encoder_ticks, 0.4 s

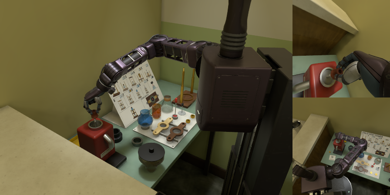R joints 79 59 -94 108 51 -53 53, 530 -206 282, 0 0 -100, 99 16 0, 13, tips 13 25 104, 21 50 106, 5 51 105, -8 35 48, -18 34 44. Torso joints 782. Base. Camera 241 658 860, 6 -86 -50, -100 -7 0
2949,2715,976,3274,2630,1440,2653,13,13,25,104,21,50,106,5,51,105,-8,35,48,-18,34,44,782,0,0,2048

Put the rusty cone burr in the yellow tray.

2936,2745,982,3302,2589,1447,2685,0,14,39,100,19,42,103,5,45,102,-8,36,47,-18,34,43,782,0,0,2048
